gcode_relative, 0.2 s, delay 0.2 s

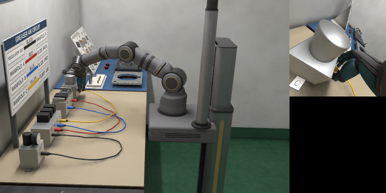R 568 -301 870, 7 -1 -100, -16 -99 -1, 27, tips 13 20 104, 20 59 105, 5 59 105. Base. Camera 195 1596 1558, 0 -94 -35, -100 -1 3

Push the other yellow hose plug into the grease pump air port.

G91 G1 X-14.3 Y0.2 Z20.0 A0.0 B0.0 C0.0 S26.0
